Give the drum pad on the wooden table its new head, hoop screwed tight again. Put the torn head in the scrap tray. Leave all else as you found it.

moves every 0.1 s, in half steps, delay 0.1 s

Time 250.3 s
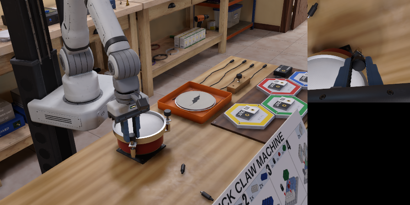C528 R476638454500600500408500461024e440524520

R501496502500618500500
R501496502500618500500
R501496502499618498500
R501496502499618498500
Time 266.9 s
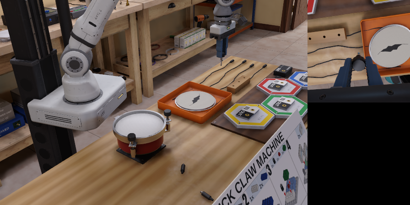C528 R557621564501600500432501427023e471528561

R407498432498492501500
R408498434499492502500
R408498436499494502500
R409500433500494500500
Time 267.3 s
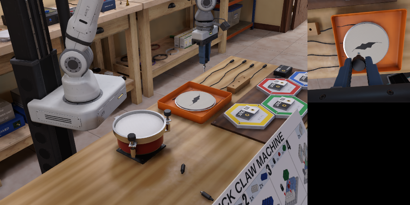C528 R538621550500600500436500423023e455521557

R408500434500494500500
R408498434500492500500
R409498433499492502500
R409498433499494502500
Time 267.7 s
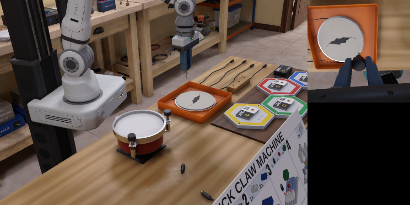C528 R519621537501600500440501420023e440516554

R409500433499494502500
R408500434498494501500
R408498434498492501500
R409498433500492500500
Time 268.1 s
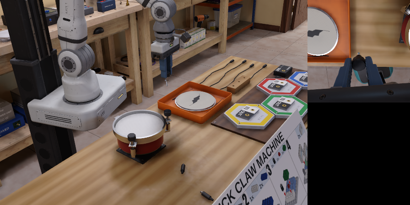C528 R500621523501600500444500417023e427514555

R409498433501494502500
R409500433499494502500
R409500431499494502500
R409500431498492501500
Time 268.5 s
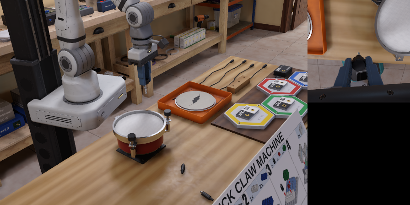C528 R482621510501600500448501415023e419514559

R409504433499492502500
R412514437499494502500
R432534448499494502500
R455546464
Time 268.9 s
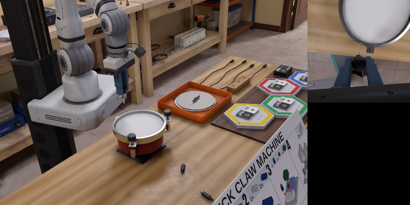C528 R464625497501600500452501412023e419514559

R479536483498496501500
R494514493500498500500
hold
hold
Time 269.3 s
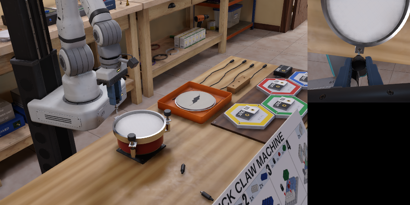C528 R462629495500600500454500411023e421514556

hold
hold
R499510498497500497500
R499520498497500495500
R499524498497500495500
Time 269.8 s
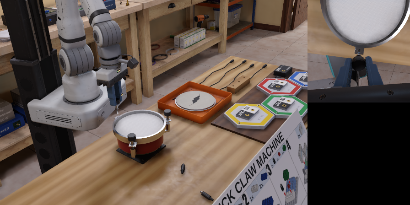C528 R462631495502600499454500411023e421514556

R500520500
R500514500
hold
hold
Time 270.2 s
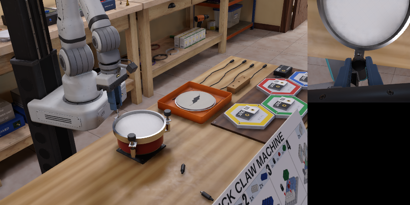C528 R462634495503600498454500411023e422514554

hold
R500506500
R500514500
R500518500
R500518500
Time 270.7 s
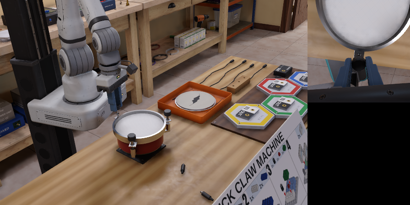C528 R462636495503600498454500411023e423514553

hold
hold
hold
R501502502500500500514
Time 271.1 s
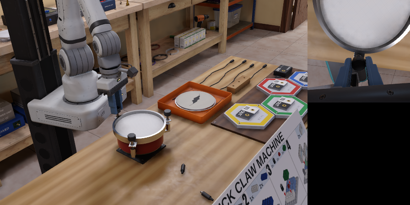C528 R462638495503600498454500411023e424514552

hold
hold
R500500500
hold
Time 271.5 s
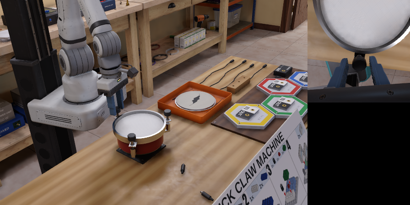C528 R462638495503600498454500411037e424514551

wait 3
R500500500503500503500
R499498498504500507500
hold
hold
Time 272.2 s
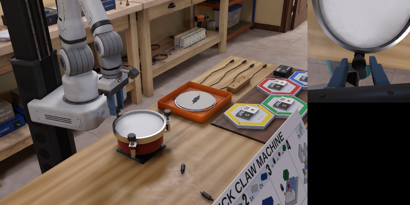C528 R462638495500600500454500411037e425514550

hold
R500500500500500500463
hold
hold
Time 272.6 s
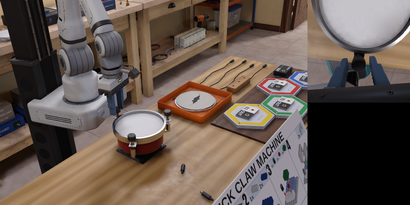C528 R462638495500600499454500411030e425514550

hold
hold
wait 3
R500500500500542500500
R500500500500586500500
